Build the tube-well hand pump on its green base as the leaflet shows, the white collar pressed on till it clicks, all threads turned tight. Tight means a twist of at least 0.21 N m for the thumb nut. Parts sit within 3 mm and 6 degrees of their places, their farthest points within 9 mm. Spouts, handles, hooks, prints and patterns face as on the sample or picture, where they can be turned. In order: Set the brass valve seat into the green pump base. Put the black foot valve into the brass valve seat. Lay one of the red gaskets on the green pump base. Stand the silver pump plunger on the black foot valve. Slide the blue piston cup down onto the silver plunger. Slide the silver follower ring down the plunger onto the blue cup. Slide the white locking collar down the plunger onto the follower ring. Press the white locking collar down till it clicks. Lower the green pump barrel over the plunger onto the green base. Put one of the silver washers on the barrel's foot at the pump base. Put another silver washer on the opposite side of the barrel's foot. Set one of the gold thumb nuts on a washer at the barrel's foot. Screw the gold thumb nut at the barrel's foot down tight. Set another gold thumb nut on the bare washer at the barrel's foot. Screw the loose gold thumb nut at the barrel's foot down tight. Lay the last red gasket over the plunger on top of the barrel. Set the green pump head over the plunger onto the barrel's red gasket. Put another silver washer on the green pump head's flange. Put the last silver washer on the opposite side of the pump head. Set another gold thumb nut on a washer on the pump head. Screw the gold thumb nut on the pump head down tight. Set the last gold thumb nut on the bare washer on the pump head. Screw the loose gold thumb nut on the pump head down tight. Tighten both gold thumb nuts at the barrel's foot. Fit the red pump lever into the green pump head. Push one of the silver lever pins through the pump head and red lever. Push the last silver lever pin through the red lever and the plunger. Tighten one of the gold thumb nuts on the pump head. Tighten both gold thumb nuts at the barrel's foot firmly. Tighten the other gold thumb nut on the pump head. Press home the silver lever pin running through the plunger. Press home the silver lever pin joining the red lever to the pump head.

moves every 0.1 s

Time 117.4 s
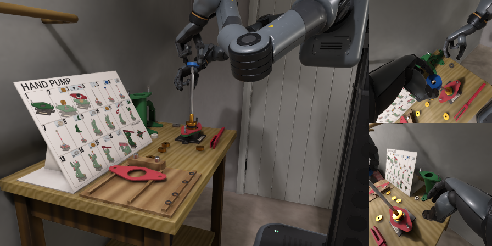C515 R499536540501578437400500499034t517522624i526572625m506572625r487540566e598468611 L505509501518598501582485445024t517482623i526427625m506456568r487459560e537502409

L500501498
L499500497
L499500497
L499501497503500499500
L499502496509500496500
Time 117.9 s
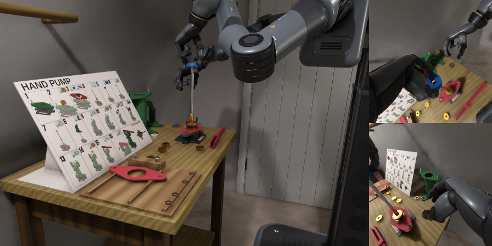C515 R499536541501578437400500499034t517522624i526572625m506572625r487540566e598468611 L504510499518598502582486445024t517482623i526427625m506456568r487459560e538502408

L499503495515500494500
L499504495516500495500
L499505497513500496500
L500505500
L500505502502500499500
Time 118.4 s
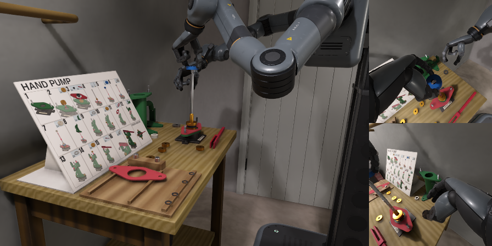C515 R499536540501578437400500499034t517522624i526572625m506572625r487540566e598467611 L504512498527593524581492442024t517482623i526427625m506456568r487459560e548510403

L500504502
L500502501
hold
hold
L501507500
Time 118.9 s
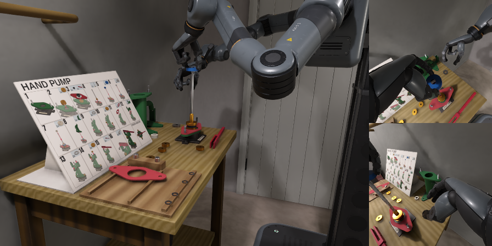C515 R499536540501578437400500499034t517522624i526572625m506572625r487540566e598468611 L504513499527593524581492442024t517482623i526427625m506456568r487459560e548510403

L501514500
L501519500
L500523500
L500530500
L500536500
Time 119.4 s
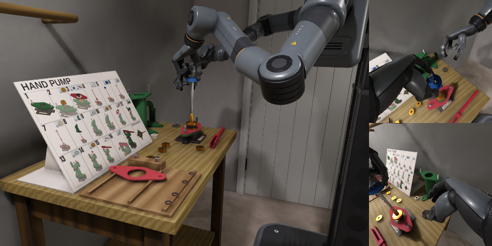C515 R499536540501578437400500499034t517522624i526572625m506572625r487540566e598468611 L504524499527593524581491442024t517482623i526427625m506456568r487459560e554513401

L500541500
L500544500
L500545500
L500543500
L501534500
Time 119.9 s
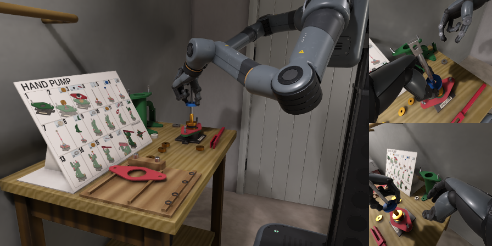C515 R499536540501578437400500499034t517522624i526572625m506572625r487540566e598468611 L504547499527593524581491442024t517482623i526427625m506456568r487459560e562519401

L501522500
L500510500
hold
L500500500
hold
L500500500
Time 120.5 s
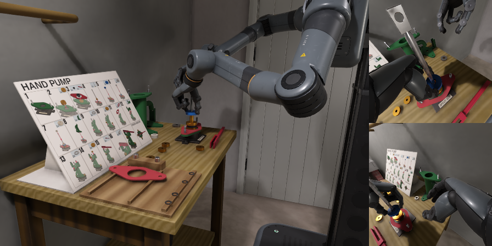C515 R499536540501578437400500499034t517522624i526572625m506572625r487540566e598468611 L504553499527593524581492442024t517482623i526427625m506456568r487459560e564520401

L500502500
L500504500
L500506500
L500506500
L500506500
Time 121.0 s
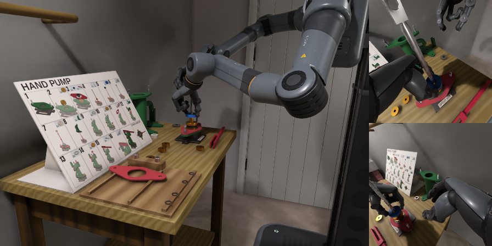C515 R499536540501578437400500499034t517522624i526572625m506572625r487540566e598468611 L504556499527593524581492442024t517482623i526427625m506456568r487459560e565520401

L500506500
L500506500
L500505500
L500505500
L500505500
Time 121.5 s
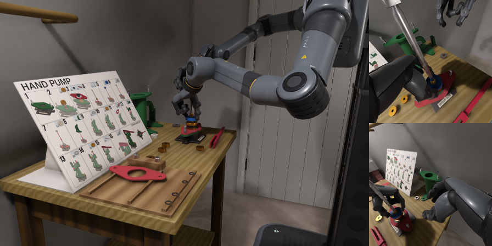C515 R499536540501578437400500499034t517522624i526572625m506572625r487540566e598468611 L504559499527593524581492442024t517482623i526427625m506456568r487459560e565521401

L500506500
L500505500
hold
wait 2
Lt501497500i500502500
Lt500501500i500501500
